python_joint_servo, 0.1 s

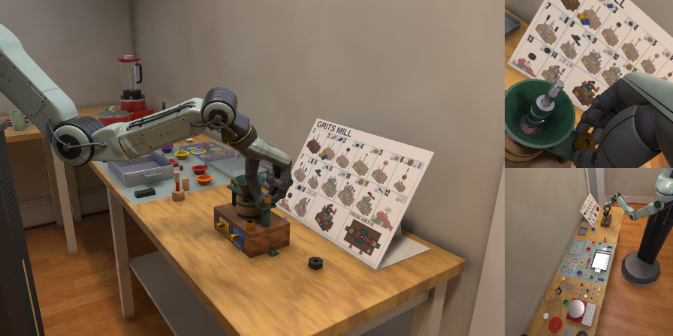R joints 108 36 76 21 -81 -33, -49 -679 926, 0 0 -100, 30 -95 0, 17, tips 18 37 149, 31 73 151, 7 73 149, -13 50 70. Torso joints 661. Base. Camera -983 -520 1327, 94 -13 -33, -13 -99 0
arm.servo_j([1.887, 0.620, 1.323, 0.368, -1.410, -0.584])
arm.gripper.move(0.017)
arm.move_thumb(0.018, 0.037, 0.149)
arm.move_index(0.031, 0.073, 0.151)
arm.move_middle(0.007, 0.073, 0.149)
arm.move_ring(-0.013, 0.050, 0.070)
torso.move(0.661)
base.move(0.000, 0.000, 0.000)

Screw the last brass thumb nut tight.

arm.servo_j([1.863, 0.589, 1.378, 0.273, -1.376, -0.436])
arm.gripper.move(0.002)
arm.move_thumb(0.023, 0.064, 0.140)
arm.move_index(0.028, 0.056, 0.145)
arm.move_middle(0.007, 0.064, 0.145)
arm.move_ring(-0.013, 0.050, 0.068)
